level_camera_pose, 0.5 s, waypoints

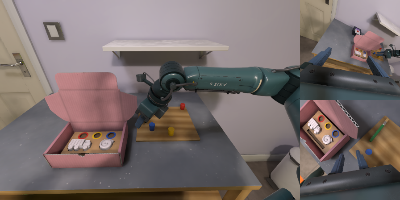R -28 302 358, -40 89 23, 51 1 86, 36. L -456 73 76, 10 53 84, 97 -24 3, 110. Base. Head -21 31. Camera 412, 0 51 86, 100 0 0
R493575340460589523551501586036 L386518269510553584597476503110 B500500500 E500500

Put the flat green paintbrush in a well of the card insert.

R500580365485596525586500550031
